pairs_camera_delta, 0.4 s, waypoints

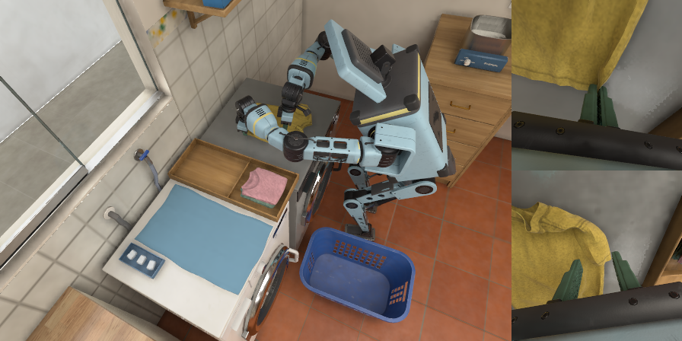R 134 -191 1442, -7 65 76, -17 74 -65, 45. L -50 -189 1543, -2 46 89, -28 85 -45, 3. Base. Camera 2023, -10 -57 -82

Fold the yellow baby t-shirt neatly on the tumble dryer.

R: position x=-21 y=+8 z=+12 rotation rx=-0.8 ry=+1.1 rz=+1.3 | L: position x=+0 y=+0 z=+0 rotation rx=+0.1 ry=+0.0 rz=+0.0 grip=+1 | base forward=+0 left=+0 turn_left=+0.0
